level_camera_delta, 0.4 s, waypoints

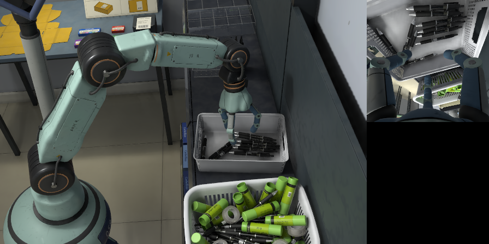R 90 899 875, 5 98 -18, 62 -18 -77, 74, tips 0 -45 147, 39 23 147, -39 23 147. Base. Camera 1012, -6 69 72, 100 8 0

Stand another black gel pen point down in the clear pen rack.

R527486490511429513499t500500500i499500500m500500500 B500500500
